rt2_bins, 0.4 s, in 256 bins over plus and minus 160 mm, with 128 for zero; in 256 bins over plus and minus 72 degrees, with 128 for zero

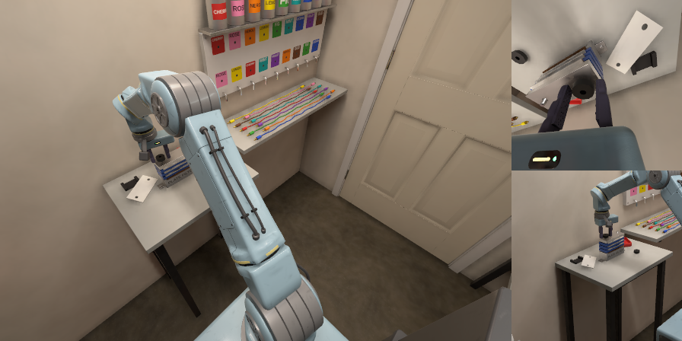R 658 -39 123, 0 0 -100, 28 96 0, 38. Base. Camera -1 127 635, 52 -50 -69, -70 -72 0

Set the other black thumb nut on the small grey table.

0 137 121 128 127 128 41 119 128 128 128
